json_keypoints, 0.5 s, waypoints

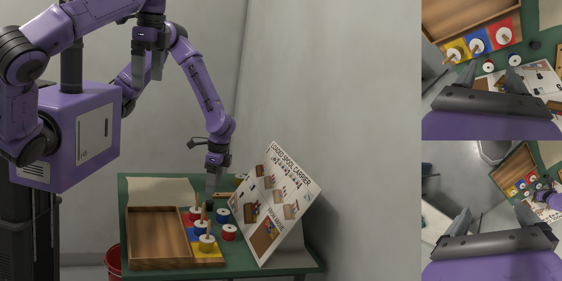R 338 -118 1355, 0 0 -100, 0 100 0, 94. L 458 181 975, 0 -1 -100, 1 100 -1, 64. Base. Camera 769 -1071 1569, -25 91 -32, 95 29 10
{"right": {"points": [338.3, -117.8, 1474.8, 338.4, -174.7, 1354.8, 338.3, -60.7, 1354.9]}, "left": {"points": [457.7, 181.5, 1095.3, 458.6, 222.6, 975.0, 457.8, 138.9, 975.5]}, "base": [0.0, 0.0, 0.000]}

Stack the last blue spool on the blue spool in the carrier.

{"right": {"points": [338.7, -117.6, 1474.8, 338.8, -174.5, 1354.7, 338.7, -60.5, 1354.8]}, "left": {"points": [480.3, 277.0, 988.6, 481.4, 319.1, 868.7, 480.6, 235.4, 868.5]}, "base": [0.1, 0.0, 0.000]}
